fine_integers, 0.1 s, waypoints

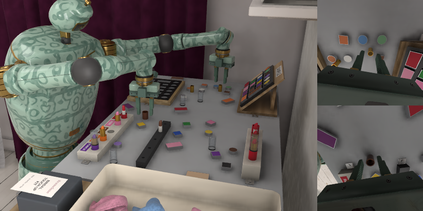R 450 123 31, 1 0 -100, 93 37 1, 40. L 565 580 56, 0 1 -100, 100 7 0, 34. Base. Camera 1199 -888 590, -52 76 -39, 83 56 0
45043,12282,3058,17658,25925,49,4002,56530,58044,5649,-21411,-22885,-145,3374,0,0,0

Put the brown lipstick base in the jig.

45043,12282,3058,17565,25932,66,1703,56458,58102,5593,-21411,-22885,-144,3374,-23,-4,7
